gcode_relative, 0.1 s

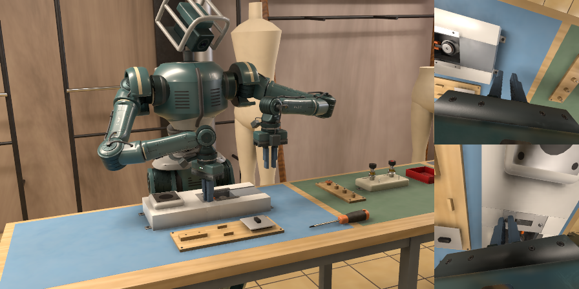R 376 -57 62, 0 0 -100, -93 -37 0, 8. L 342 185 136, -1 -1 -100, -1 100 -1, 17. Base. Camera 1665 -469 556, -92 32 -23, 34 94 -3

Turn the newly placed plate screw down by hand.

T1 G91 G1 X0.1 Y0.3 Z0.0 A0.0 B0.0 C-6.2 S0.0
